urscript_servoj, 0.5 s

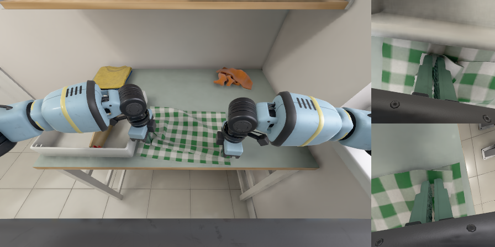R joints 105 38 -93 115 75 -85 -7, 434 -144 798, 0 0 -100, -100 9 0, 5. L joints 106 36 -91 102 77 -83 -29, 492 150 797, 0 0 -100, 99 -11 0, 5. Torso joints 382. Base. Head 0 52. Camera 198 0 1277, 61 0 -79, 0 -100 0
servoj([1.8279, 0.6687, -1.6155, 1.9994, 1.3165, -1.4766, -0.1291]) # right
rq_move(242) # right
servoj([1.8417, 0.6198, -1.5921, 1.7874, 1.3519, -1.4573, -0.5006]) # left
rq_move(244) # left
set_torso([0.382])
set_base([0.000, 0.000, 0.0000])
set_head([0.0003, 0.9088])

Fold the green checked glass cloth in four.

servoj([1.8206, 0.6676, -1.6188, 1.9947, 1.3081, -1.4707, -0.1307]) # right
rq_move(237) # right
servoj([1.8350, 0.6176, -1.5945, 1.7829, 1.3451, -1.4515, -0.5013]) # left
rq_move(238) # left
